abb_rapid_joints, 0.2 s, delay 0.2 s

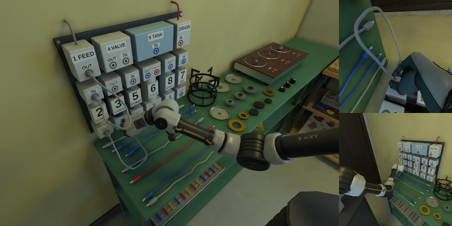R joints 31 17 75 30 -49 -78, 666 -374 895, 59 -45 -67, 61 79 0, 2, tips 15 35 124, 16 59 125, 6 44 74, -10 41 66, -21 39 60. Torso joints 374. Base. Camera 388 119 1481, 15 -73 -67, -98 -21 1
MoveAbsJ [30.6,17.3,74.8,29.8,-48.5,-78.1], vmax, fine, tool0;
g_MoveTo 1.8;
Set_thumb [15.4,34.9,123.9];
Set_index [15.6,59.4,125.2];
Set_middle [6.3,43.9,74.3];
Set_ring [-9.6,40.6,65.7];
Set_little [-21.3,38.9,59.7];
Set_torso [374.1];
Set_base [0.0,0.0,0.0];

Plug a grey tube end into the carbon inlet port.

MoveAbsJ [33.2,17.6,71.2,31.0,-48.1,-79.7], vmax, fine, tool0;
g_MoveTo 0.0;
Set_thumb [14.5,39.5,124.0];
Set_index [16.3,52.9,125.3];
Set_middle [6.3,44.0,74.4];
Set_ring [-9.6,40.6,65.8];
Set_little [-21.1,38.9,59.8];
